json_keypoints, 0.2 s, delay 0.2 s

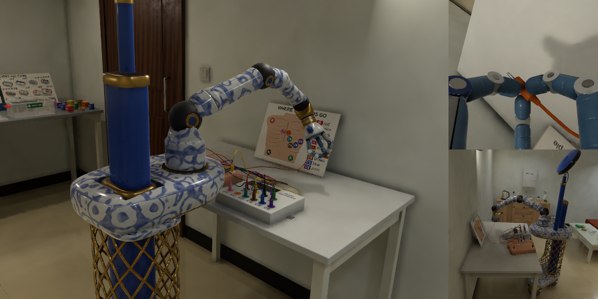R 654 -202 144, -4 -58 -82, 7 81 -58, 9, tips 0 -11 131, 12 5 133, -13 6 133. Base. Camera -772 -971 614, 70 66 -28, 69 -72 3
{"arm": {"points": [659.1, -132.9, 242.3, 652.9, -214.1, 153.0, 654.9, -190.3, 135.9], "thumb": [0.0, -11.4, 131.3], "index": [11.5, 5.1, 133.1], "middle": [-12.5, 6.4, 132.6]}, "base": [0.0, 0.0, 0.000]}

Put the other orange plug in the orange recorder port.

{"arm": {"points": [657.8, -132.2, 243.2, 652.1, -209.7, 151.2, 653.5, -193.5, 139.7], "thumb": [0.0, -11.6, 131.8], "index": [2.5, 4.1, 127.1], "middle": [-4.7, 5.1, 128.5]}, "base": [-99.2, 34.4, -0.001]}
